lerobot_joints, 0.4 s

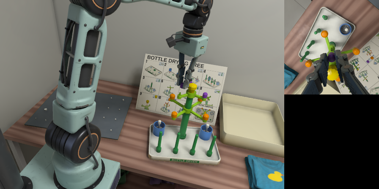R joints 17 11 -18 94 3 75 -3, 402 -245 327, -1 0 -100, 55 84 0, 17. Torso joints 341. Base. Camera -325 -262 747, 80 19 -57, 27 -96 5
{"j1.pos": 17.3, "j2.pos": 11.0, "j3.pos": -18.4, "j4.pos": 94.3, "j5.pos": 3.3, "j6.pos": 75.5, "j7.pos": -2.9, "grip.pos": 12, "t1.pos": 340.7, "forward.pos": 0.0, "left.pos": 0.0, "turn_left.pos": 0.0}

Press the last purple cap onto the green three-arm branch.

{"j1.pos": 17.1, "j2.pos": 10.5, "j3.pos": -18.2, "j4.pos": 99.0, "j5.pos": 3.4, "j6.pos": 70.9, "j7.pos": -2.7, "grip.pos": 0, "t1.pos": 340.6, "forward.pos": -0.1, "left.pos": -0.2, "turn_left.pos": 0.0}
